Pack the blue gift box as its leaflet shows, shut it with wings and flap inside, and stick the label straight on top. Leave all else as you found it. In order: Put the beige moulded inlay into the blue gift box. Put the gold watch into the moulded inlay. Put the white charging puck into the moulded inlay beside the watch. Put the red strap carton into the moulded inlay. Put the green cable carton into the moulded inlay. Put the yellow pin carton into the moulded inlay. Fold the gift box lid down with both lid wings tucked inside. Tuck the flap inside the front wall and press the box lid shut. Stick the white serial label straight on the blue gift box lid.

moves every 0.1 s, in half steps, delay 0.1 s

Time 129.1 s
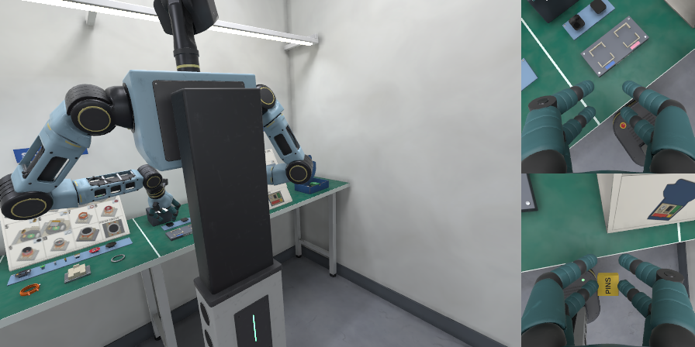C514 R458609509500592538587481546024t519480631i519520631m481520631r481480631e531552465 L398592478495585552600507498032t519524631i519476631m481476631r481524631e351539391

B500495500
B500496499
B500497499
hold
Rr500507497 B500499500
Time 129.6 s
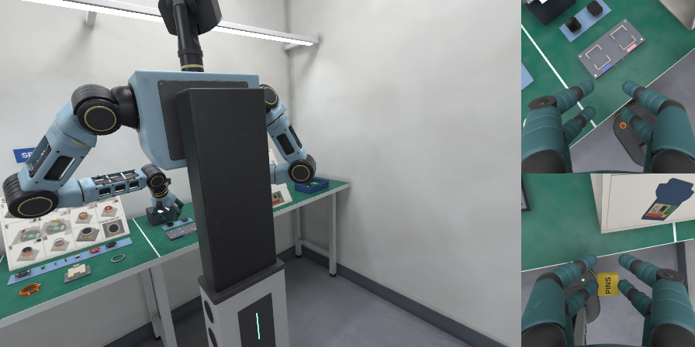C514 R460608510500592538587481546024t519480631i519520631m481520631r481480631e532552466 L400592479495585552600507498032t519524631i519476631m481476631r481524631e353539392

B500498500
Rm500493498 B500496500
Rr500507498 B500494500
B500493499
B500492499
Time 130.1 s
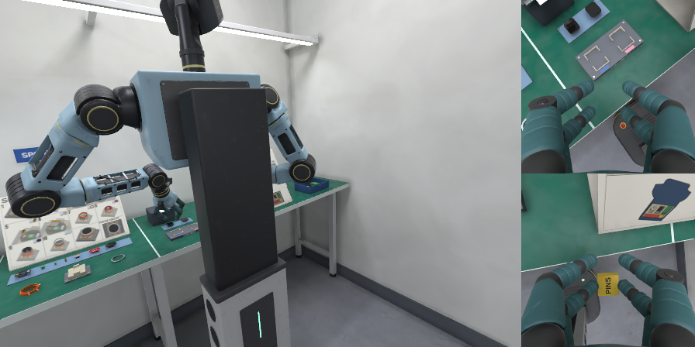C514 R462608512500592538587481546024t519480631i519520631m481520631r481480631e534552468 L402592481495585552600507498032t519524631i519476631m481476631r481524631e355539394

B501491499
Rm500493497 B501490499
B500489499
Rr500508499 B500489499
B500489499
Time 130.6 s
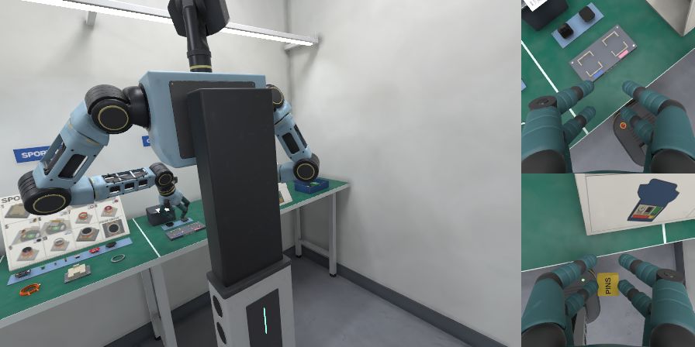C514 R467608515500592538587481546024t519480631i519520631m481520631r481480631e539552471 L406592484496585552600507497032t519524631i519476631m481476631r481524631e359539397

Rm500493498 B500490499
B500491500
B501492500
B501493499
B500494499
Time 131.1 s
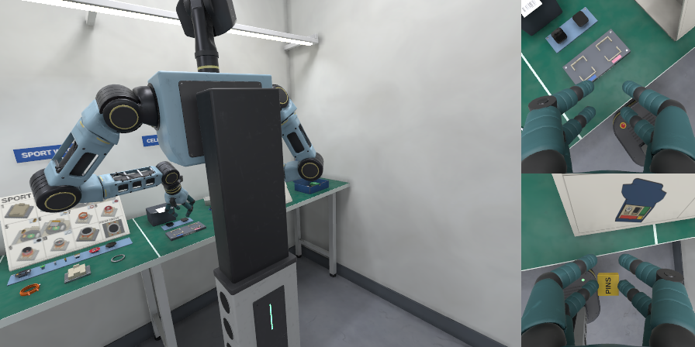C514 R470608517500592538587481545024t519480631i519520631m481520631r481480632e542552473 L410592487496585552600507497032t519524631i519476631m481476631r481524631e362539400

B500496500
Rr500508497 B500497500
hold
hold
B500498500
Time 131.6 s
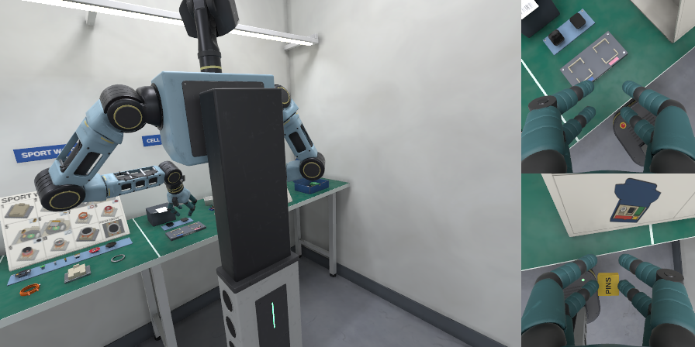C514 R471608518500592538587481545024t519480631i519520631m481520631r481480631e544552474 L411592488496585552600507497032t519524631i519476631m481476631r481524631e364539401

B500496500
Rm500492499 B500494499
B500492499
B500491499
B500491499
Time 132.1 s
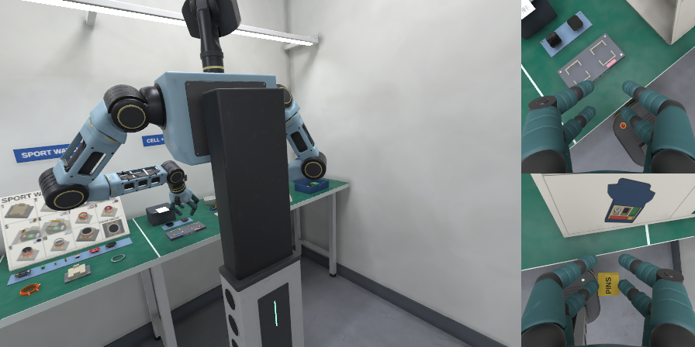C514 R475608520501592538587481545024t519480631i519520631m481520632r481480631e546552476 L414592490496585552600507497032t519524631i519476631m481476631r481524631e366539403

B501490499
B501489499
Rm500492497 B500489499
B500490499
B500490499
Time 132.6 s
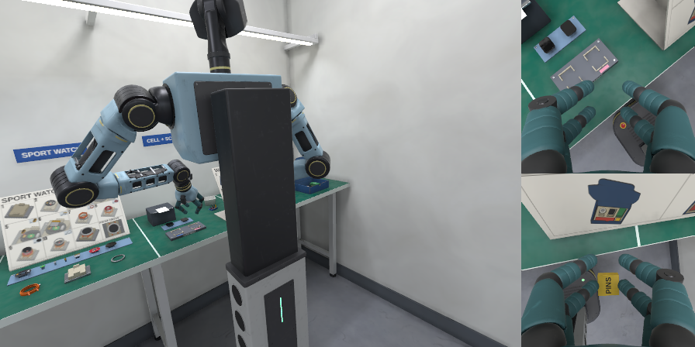C514 R479609523501592538587481545024t519480631i519520631m481520632r481480631e551552478 L418592493496585552600507497032t519524631i519476631m481476631r481524631e370539407

B500491499
B500492500
B501493500
Rm500491497 B500494500
B500496499
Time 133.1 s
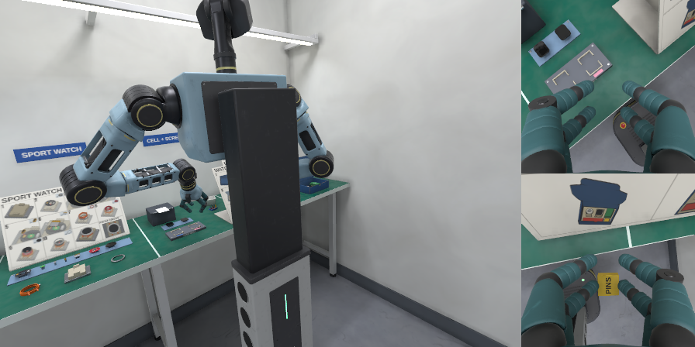C514 R482609526501592538587481545024t519480631i519520631m481520631r481480631e554552481 L422592496496585552600507496032t519524631i519476631m481476631r481524631e374539410

hold
B500499500
B500498500
B500497500
Rm500492497 B500496500
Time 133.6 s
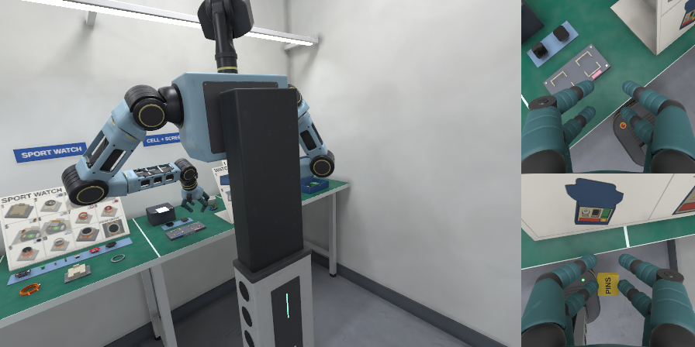C514 R483608526501592538587481545024t519480631i519520631m481520631r481480631e555552481 L422592496496585552600507496032t519524631i519476631m481476631r481524631e375539410

Rr500508498 B500494499
B500492499
B501491499
B501491499
B500490499
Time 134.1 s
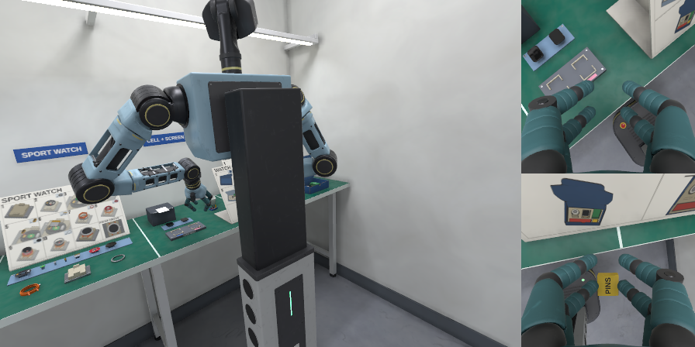C514 R487608529501592538588481544024t519480631i519520631m481520631r481480631e559552484 L426592499496585552600507496032t519524631i519476631m481476631r481524631e378539413

B500490499
B500490499
B500490499
Rm500492498 B500490499
B501490500
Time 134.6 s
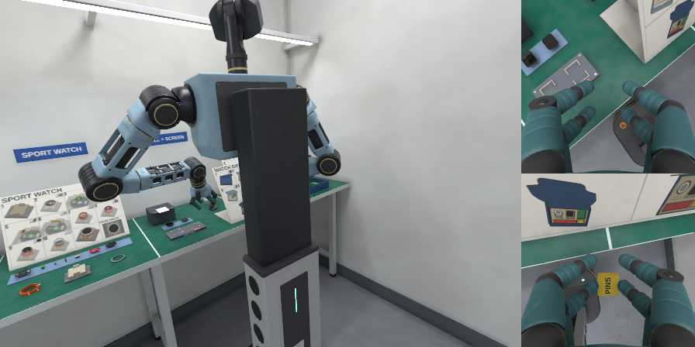C514 R491608532501592538588481544024t519480631i519520631m481520631r481480631e563552486 L431592502496585552600507496032t519524631i519476631m481476631r481524631e382539416

B501492500
B500493499
Rr500509497 B500495499
B500496500
hold
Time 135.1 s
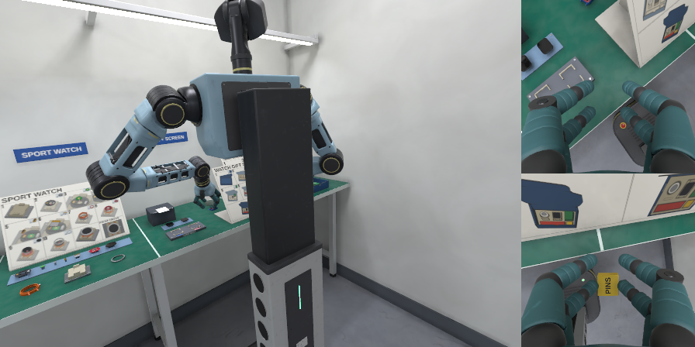C514 R494608534501592538588481544024t519480631i519520631m481520631r481480631e566552488 L434592504497585552600507495032t519524631i519476631m481476631r481524631e385539419

Rm500492498 B500499500
B500498500
Rm500492498 B500497499
B500495499
B500494499
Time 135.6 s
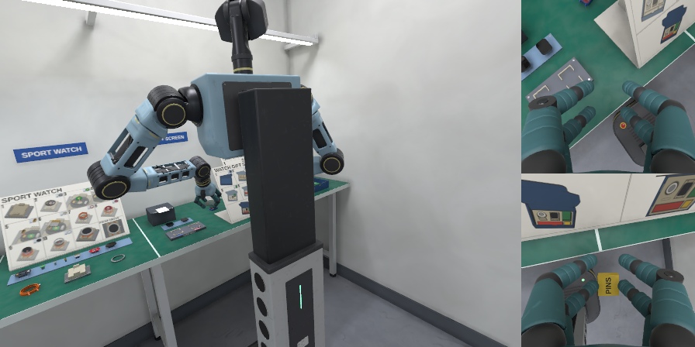C514 R496608534501592538588481544024t519480631i519520631m481520631r481480631e567552489 L435592505497585552600507495032t519524631i519476631m481476631r481524631e386539419

B500492500
B500492500
Rr500508498 B501491499
B501490499
B500489499
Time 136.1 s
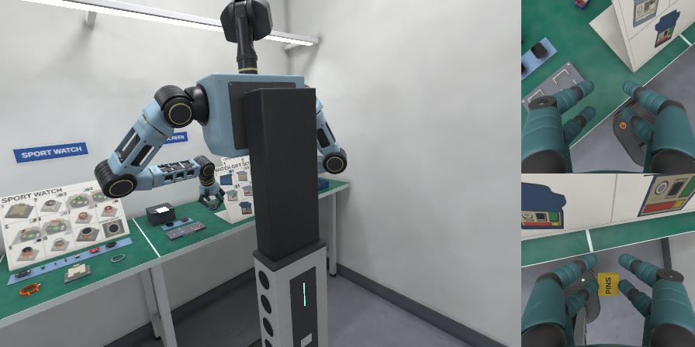C514 R499608537501592538588481543024t519480631i519520631m481520631r481480631e571552491 L438592508497585552600507495032t519524631i519476631m481476631r481524631e389539422

B500489499
B500490499
B500490499
B500491499
B501492499
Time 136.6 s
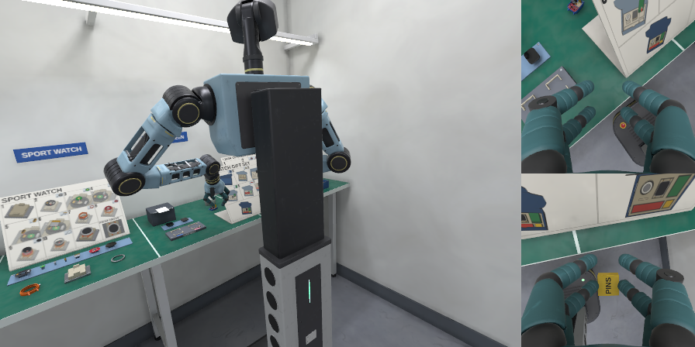C514 R505608540501592538588481543024t519480631i519520631m481520631r481480631e575552494 L444592511497585552600507495032t519524631i519476631m481476631r481524631e394539426

B500493499
B500495500
B500496500
Rm500491497
hold
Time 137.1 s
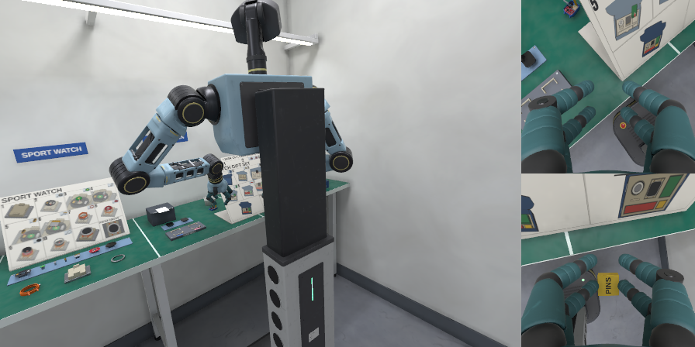C514 R506608541501592538588481543024t519480631i519520631m481520631r481480631e578552495 L445592513497585552600507495032t519524631i519476631m481476631r481524631e396539427

B500499500
B500497500
B500495500
B500494499
B500492499
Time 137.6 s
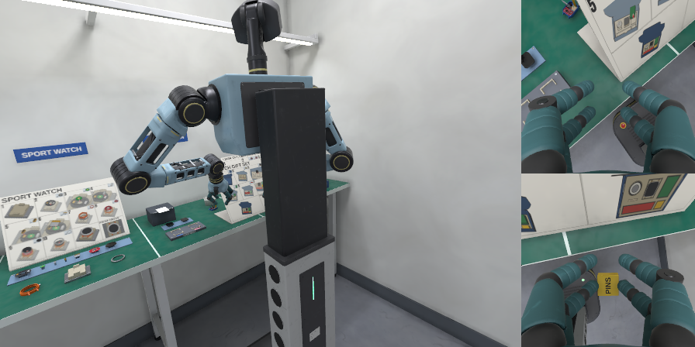C514 R508608542502592538588481543024t519480631i519520631m481520631r481480631e579552496 L447592513497585552600507495032t519524631i519476631m481476631r481524631e397539428

B500491499
Rr500509498 B501490499
Rm500492498 B501490499
B500490499
B500490499
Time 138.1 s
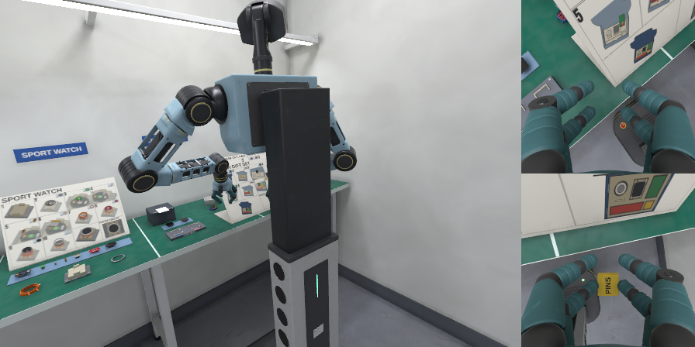C514 R512609545502592538588481543024t519480631i519520631m481520631r481480631e583552499 L451592517497585552600507494032t518524631i519476631m481476631r481524631e401539432

B500489499
B500490499
B500491499
Rr500509497 B501492500
B501493500
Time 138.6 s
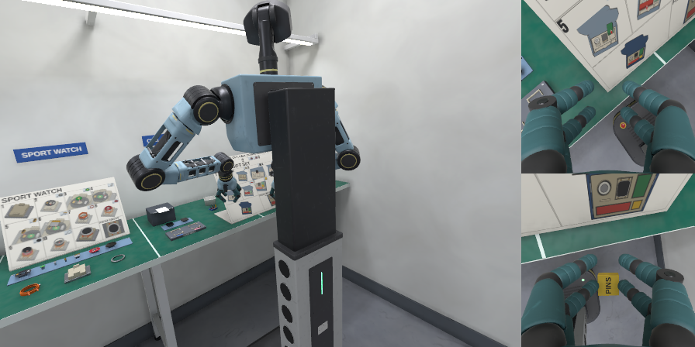C514 R517608548502592538589481542024t519480631i519520631m481520631r481480631e588552502 L456592520497585552600507494032t519524631i519476631m481476631r481524631e405539435

B500495499
Rr500508497 B500497499
Rm500491497
B500499500
B500498500
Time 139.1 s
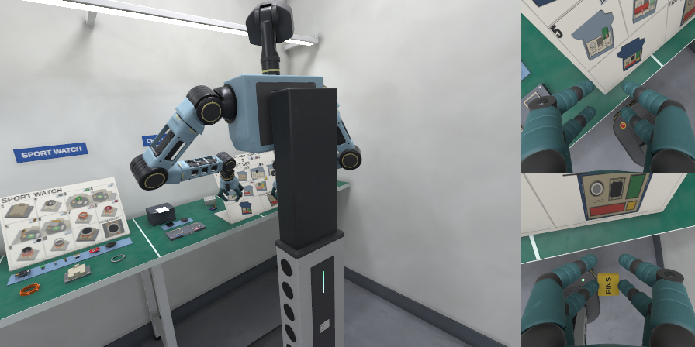C514 R518608549502592538589481542024t519480631i519520631m481520631r481480631e589552502 L457592521497585552600507494032t519524631i519476631m481476631r481524631e407539436

B500496500
B500495500
B500494499
B500492499
B500491499
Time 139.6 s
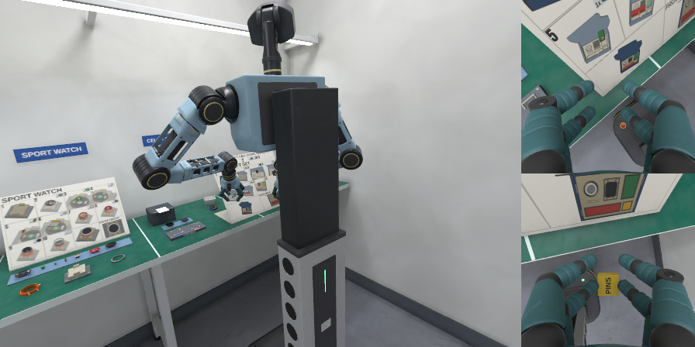C514 R521608551502592538589481542024t519480631i519520631m481520631r481480631e591552504 L460592522498585552600507494032t519524631i519476631m481476631r481524631e409539438

B500490500
B501490499
B501489499
B500490499
B500490499
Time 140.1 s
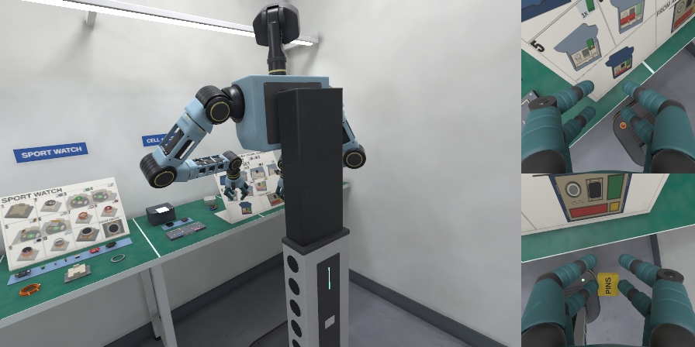C514 R525609554502592538589481542024t519480631i519520631m481520631r481480631e596552507 L464592526498585552600507493032t519524631i519476631m481476631r481524631e413539441

Rm500491498 B500490499
B500491499
B500492499
B500494500
B500495500
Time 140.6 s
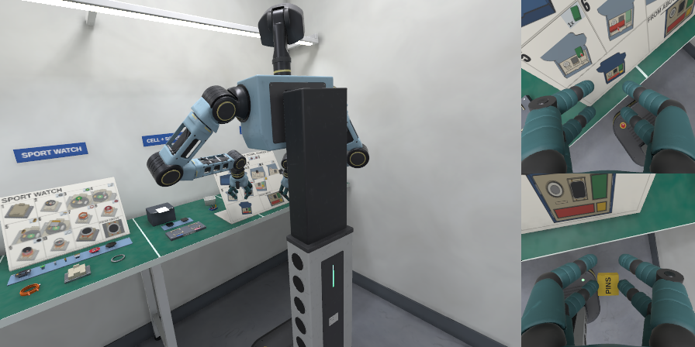C514 R530609556502592538589481542024t519480631i519520631m481520631r481480631e600552509 L468592528498585552600507493032t519524631i519476631m481476631r481524631e417539444

Rm500491497 B500497500
hold
B500499500
hold
B500498500
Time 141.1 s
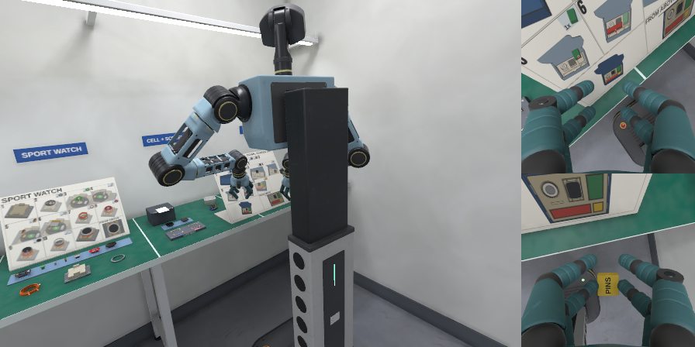C514 R530608556502592538589481542024t519480631i519520631m481520631r481480631e601552509 L469592529498585552600507493032t519524631i519476631m481476631r481524631e418539444

B500498500
B501497499
B501496499
Rr500509497 B500495500
B500494500
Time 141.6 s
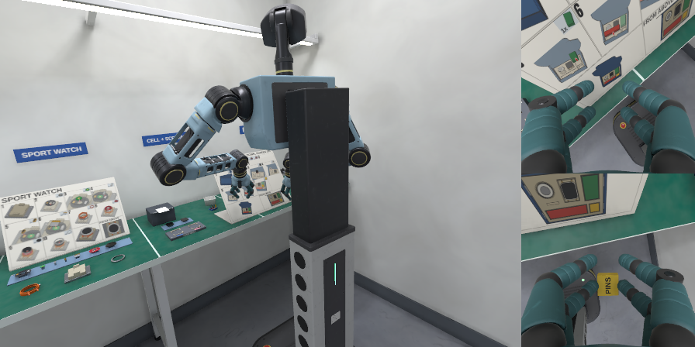C514 R532609558502592538589481541024t519480631i519520631m481520631r481480631e602552510 L470592530498585552600507493032t519524631i519476631m481476631r481524631e419539446

B500494499
B500493499
Rm500492497 B500492499
B500492499
B500491499
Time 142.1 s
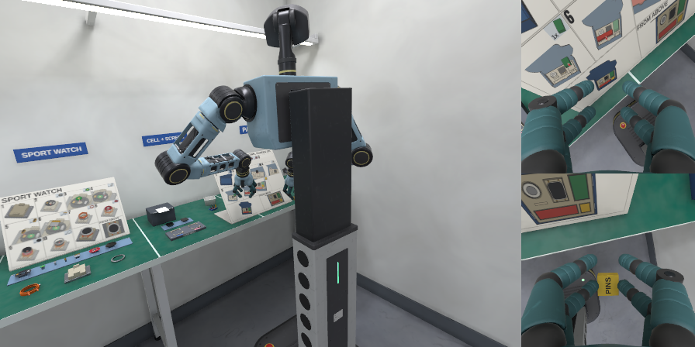C514 R536609560502592538589481541024t519480631i519520631m481520631r481480631e606552512 L474592532498585552599507492032t519524631i519476631m481476631r481524631e422539448

B500490500
B501489500
B501489499
B500489498
B500488499
